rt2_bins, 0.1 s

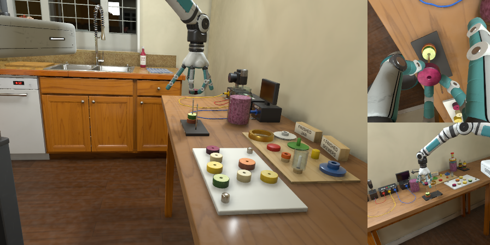R 428 596 153, 0 0 -100, 56 -83 0, 34, tips 0 -24 146, 93 -30 144, 15 21 147, -15 21 146, -100 -33 140. Camera 624 -451 341, -21 93 -30, 97 23 5

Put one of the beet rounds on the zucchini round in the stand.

0 128 128 122 128 128 128 223 128 128 128 128 128 128 128 128 128 128 128 128 128 128 128
